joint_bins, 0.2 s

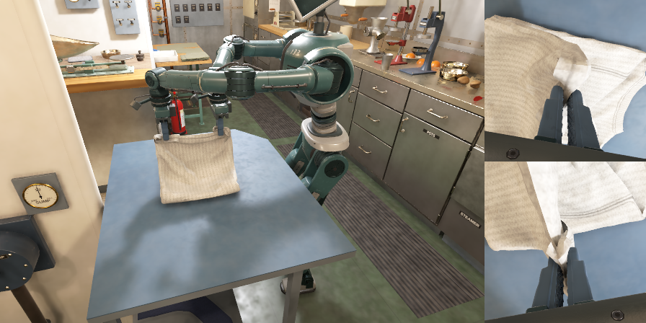R joints 96 -14 -99 70 -80 82 -111, 403 155 1001, -1 0 -100, 23 -97 0, 6. L joints 96 27 -102 61 -80 84 -134, 598 203 1012, 1 -1 -100, 23 -97 1, 7. Torso joints 445. Base. Camera 364 1174 1490, -4 -85 -52, -100 4 0

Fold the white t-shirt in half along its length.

127 130 127 130 127 127 128 15 127 126 128 126 128 127 129 16 128 128 128 128
